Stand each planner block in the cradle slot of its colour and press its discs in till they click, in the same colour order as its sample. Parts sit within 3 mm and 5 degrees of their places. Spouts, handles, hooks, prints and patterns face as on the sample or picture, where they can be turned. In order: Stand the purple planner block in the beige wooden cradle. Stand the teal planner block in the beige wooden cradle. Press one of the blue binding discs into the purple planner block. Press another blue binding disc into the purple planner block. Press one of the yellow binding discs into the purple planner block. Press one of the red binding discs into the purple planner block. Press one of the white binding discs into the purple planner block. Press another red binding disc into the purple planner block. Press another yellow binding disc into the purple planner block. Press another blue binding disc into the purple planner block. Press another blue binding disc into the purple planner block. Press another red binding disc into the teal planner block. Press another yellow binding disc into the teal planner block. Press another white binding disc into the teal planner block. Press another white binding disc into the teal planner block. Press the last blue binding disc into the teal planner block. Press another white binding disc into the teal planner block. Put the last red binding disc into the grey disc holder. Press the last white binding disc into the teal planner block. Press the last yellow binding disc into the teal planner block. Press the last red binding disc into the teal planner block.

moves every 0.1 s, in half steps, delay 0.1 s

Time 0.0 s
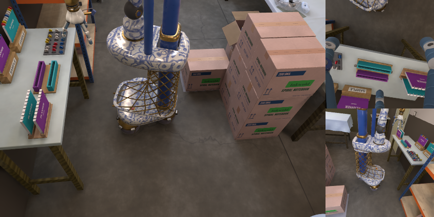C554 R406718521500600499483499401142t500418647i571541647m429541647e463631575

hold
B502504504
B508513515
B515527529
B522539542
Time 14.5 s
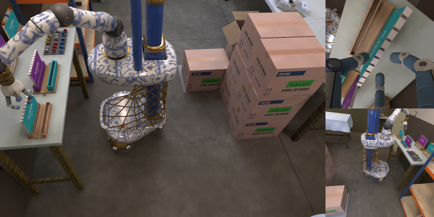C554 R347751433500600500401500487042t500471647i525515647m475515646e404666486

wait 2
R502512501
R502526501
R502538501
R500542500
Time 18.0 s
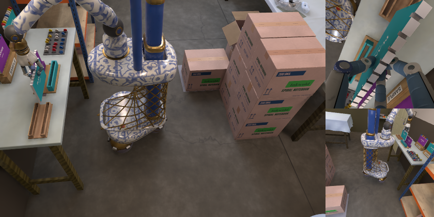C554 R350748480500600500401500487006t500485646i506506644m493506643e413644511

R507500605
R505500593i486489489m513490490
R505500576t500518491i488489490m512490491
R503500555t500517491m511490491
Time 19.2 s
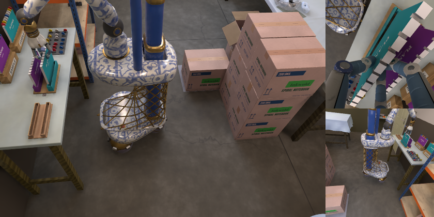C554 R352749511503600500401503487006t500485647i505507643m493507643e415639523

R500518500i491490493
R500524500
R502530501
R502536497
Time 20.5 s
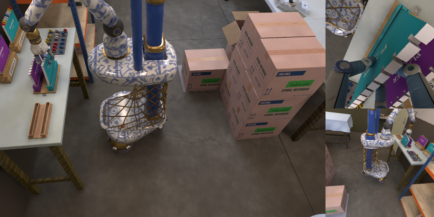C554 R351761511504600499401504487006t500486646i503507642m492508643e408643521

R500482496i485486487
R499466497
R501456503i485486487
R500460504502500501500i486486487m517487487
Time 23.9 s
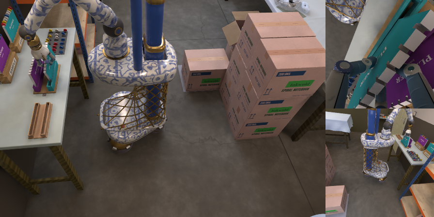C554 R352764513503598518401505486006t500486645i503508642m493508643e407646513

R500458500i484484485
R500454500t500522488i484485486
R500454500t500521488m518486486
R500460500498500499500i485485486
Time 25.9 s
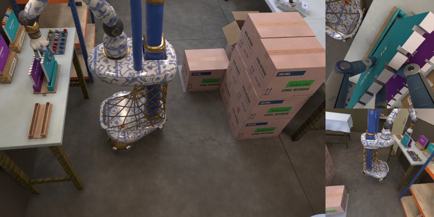C554 R352756513506599491401505484006t500486646i503508642m493508643e410641525

R500496500503500499500i491489492m512490491
R502492501505500499500t500516491
R500494500507498500500
R500498500507498500500
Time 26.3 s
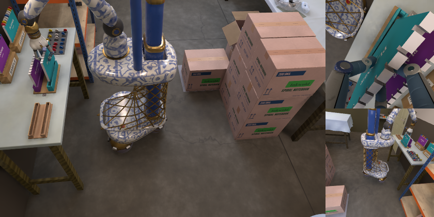C554 R352755513507600493401506484006t500486646i503508642m493508643e410641525

R500500500505500499500
hold
hold
R499506502
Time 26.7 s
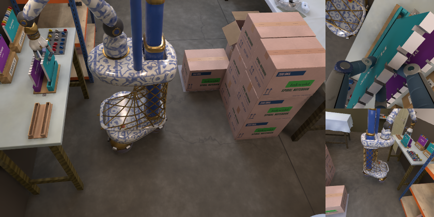C554 R352756513507600496401507484006t500486646i503508642m493508643e410641523

R499514502
R499520502
R500520500
R500526500
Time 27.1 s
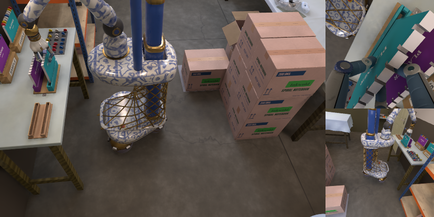C554 R351759513507600496401507484006t500486646i504508642m493508643e408642523

R500532500
R500534500t500517491i490488491
R500530500m512489491
R502530501t500518490i488488490m513489490
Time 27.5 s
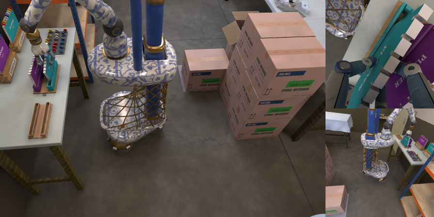C554 R351764513507600496401506484006t500486646i504508642m493508643e404644521

R502532501t500520489i486486488m516487488
R502524501t500521488i485486487m516487487
Ri484485487m517486487
Rt500522487i484485486m518486486
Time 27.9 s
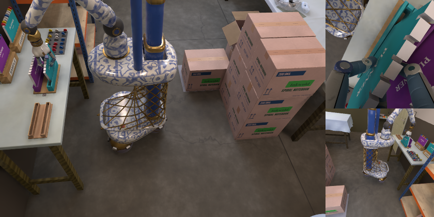C554 R351767513507600496401506484006t500486646i504508642m493508642e403645521

hold
R502514501m518485485
R500504500t500522487i483484485
R500494500500500500500m519485485
R500488496496500500500
R502484492491500499500
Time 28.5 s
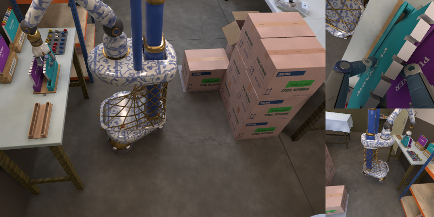C554 R351766513507600496401506484006t500486646i504508642m493508643e403645521

R502484489487500499500i483484485m518485485
R502486488487500499500t500521488i484484486
R501486487488500498500i484485486m517486486
R501488487488500498500
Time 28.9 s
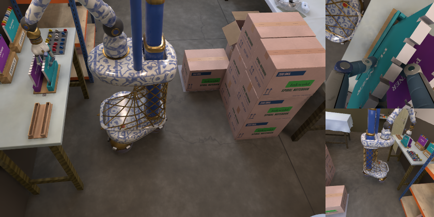C554 R352763510508599487401505484006t500486646i504508642m493508643e404644524

R502490489489500498500i485485487
R502490492491500499500t500520489m516486487
R501492494494500499500
hold
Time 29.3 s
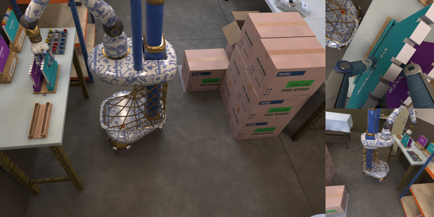C554 R352762508509598480402505483006t500486646i504508642m493508643e404643527

Ri486486488
Rt500520489m515487488
Rt500519489
R502500497i487486489
R502502492
R502504492499498502500
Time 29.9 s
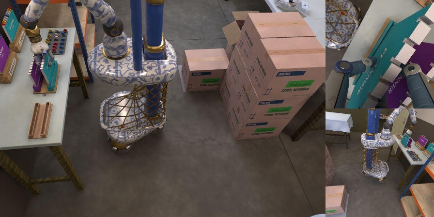C554 R352762507509598480402506483006t500486646i504508642m493508643e404643527

R502504497
R502506501
R499508502498500499500
R499510502
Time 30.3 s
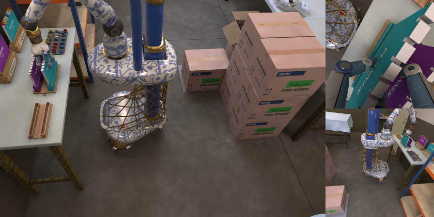C554 R353763506508597479402505482006t500486646i504508642m493508643e404643527

R499508502497500501500t500519490
R500504500m515488489
hold
Ri487487489m514488489
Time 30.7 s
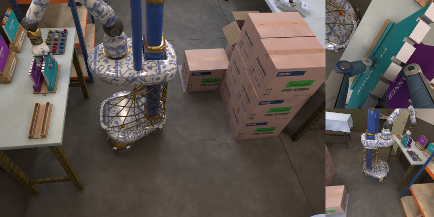C554 R352765506508597478402504482006t500486646i504508642m493508643e402644527

Rt500518490i488487490
Ri489488490m513489490
R501504503497500498500t500517491i489488491
R500508504494500499500m512489491
R499512506494500499500
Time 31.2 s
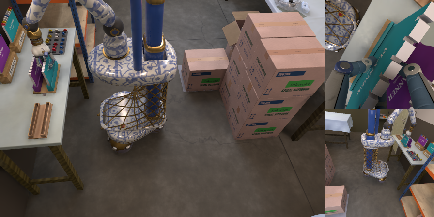C554 R352766507509597476402505482006t500486646i504508642m493508643e402645527

R500514504494500499500i490488491
R501516503
R501514503
R502514501t500516491i490488492
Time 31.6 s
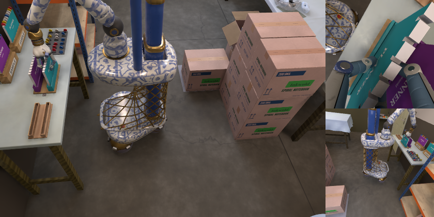C554 R352769507510596473402505482006t500486646i504508642m493508643e399646529

R500514500
R500510500
hold
hold
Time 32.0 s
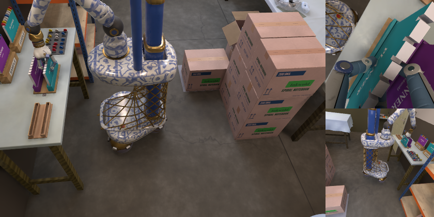C554 R352771507510596473402505482006t500486646i504508643m493508643e397647529

Rt500508496i495494496m506495496
Rt500500501i499500500m501500500
Rt500499500i501500500m499500500
R500502500t500499500i501501500m499501500
R500502500t500498499i502501500m499501500
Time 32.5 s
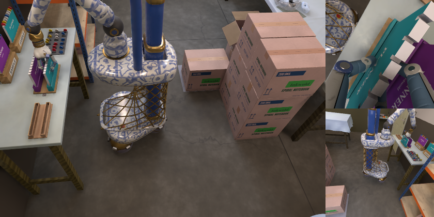C554 R352771507510596473402505482009t500484647i505509643m492509644e397647529

Rt500498500i502501500m498501500
Rt500491500i512504502m491503501
Rt500489500i520507503m486505502
Ri516504503
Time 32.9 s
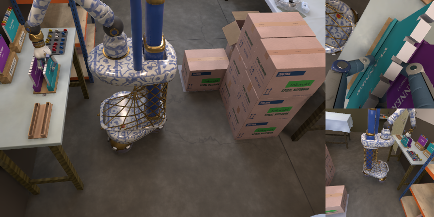C554 R352771507510596473402505482016t500480647i508511644m489510644e397648529

Rm492503502
Rt500498500m496501501
hold
R500500504500496500500t500506500i496497500m504497500
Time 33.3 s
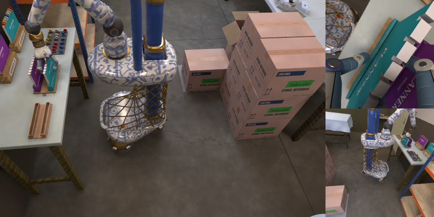C554 R352771507510596473402505482040t500471647i524515646m476514647e397648529

R500500512500490500500t500511500i492494500m504497500
R500502521501482503500t500507500i496497500m504497500
R499504530501472505500t500505500i496497500m504497500
R499504538501466505500t500502500i496497500m504497500
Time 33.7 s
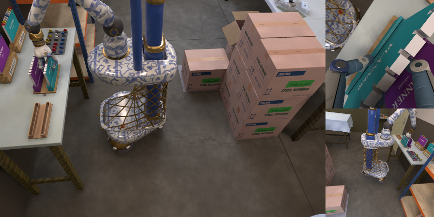C554 R352772510511596474404504473028t500480647i520512647m480512647e397648530

R500504544503464506500t500503499i495496498m504498499
R502506545503462506500t500511495i484488491m513493493
R502506545503460506500t500518491i476481484m521488487
R504506546503460506500
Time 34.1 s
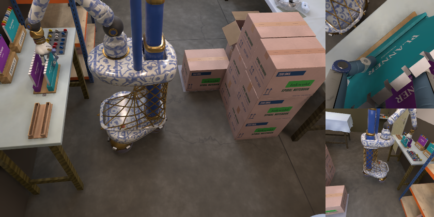C554 R352773519512597479414500449016t500486644i513517646m489507644e396648534

R504504549503460506500t500510496i493484495m506491496
R505506556503460506500t500507497i498486498m503493497
R506508561502458508500t500506497i502486500m501494499
R510508563500456512500t500505497i505485501m499497500e503496523
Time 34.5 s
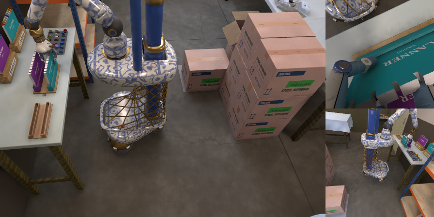C554 R351774526515598485430500429013t500486645i501519641m493509642e394649536

R510506559499454513500t500503499i509485503m497497501e508494523
R514508564497450514500t500504498i513482504m495500501
R521510572495448518500t500506497i513482504m495502502
R532510565492446518500t500504498i513482504
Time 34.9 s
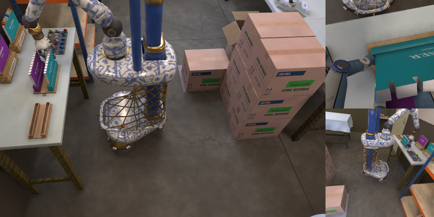C554 R347775535516598492448502414019t500485646i499525641m490506643e392651537

R540510560493442521500t500496501i518485506m496502503
R513494498499506502500t500496502i522484507 B500500500
Ri527483508
Ri529486507
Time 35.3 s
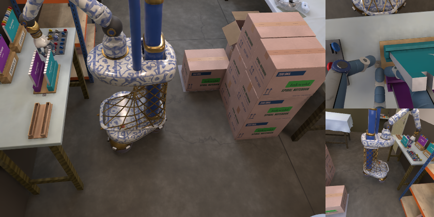C554 R346774539522597495450507414017t500482646i503515644m485509646e389653538

Ri524490504
R519498499495488509500i524489503m499500500
R517498498i524488502
R515498497i525487502
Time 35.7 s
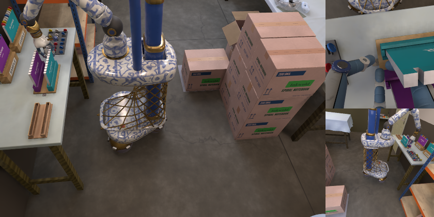C554 R345774539519598493450504413019t500482647i508516646m485509646e390653539

R514498499i525487501
R516498500499490506500i526486501
R520498505498486508500i525488501
R523500513497478510500i525487501
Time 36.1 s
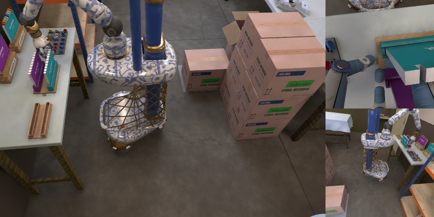C554 R344775539518598493452503412020t500482647i512513646m484509646e389653539

R529502526498468511500
R534504538498458512500
R539506548495452513500i523477499
R541508553493448517500i526465500
